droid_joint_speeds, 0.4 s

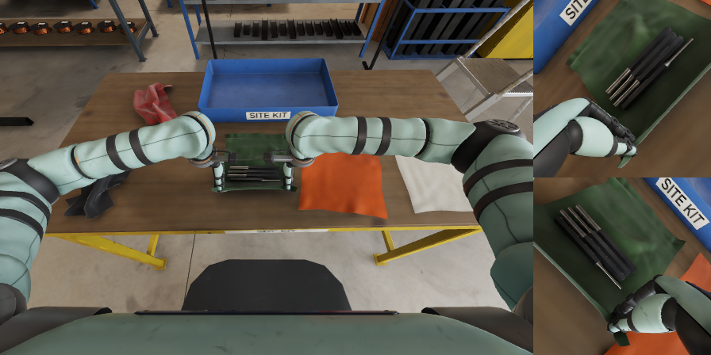R joints 69 42 -74 112 97 -99 114, 369 -59 60, -51 4 -86, 86 4 -51, 0, tips 13 37 105, 18 44 106, 4 41 106. L joints 54 49 -58 118 98 -112 111, 368 130 60, -51 -2 -86, -86 0 51, 0, tips 13 -36 106, 19 -43 106, 3 -38 105. Torso joints 302. Base. Head 0 55. Camera 100 0 555, 52 0 -86, 0 -100 0

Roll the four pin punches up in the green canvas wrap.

[-0.10, -0.08, -0.04, -0.22, 0.21, 0.06, -0.22, 1.00, 0.000, 0.000, 0.000, 0.000, 0.000, 0.000, 0.000, 0.000, 0.000, -0.05, -0.08, -0.08, -0.23, 0.20, 0.04, -0.15, 1.00, 0.000, 0.000, 0.000, 0.000, 0.000, 0.000, 0.000, 0.000, 0.000, 0.000, 0.000, 0.000, 0.000, 0.00, 0.00]
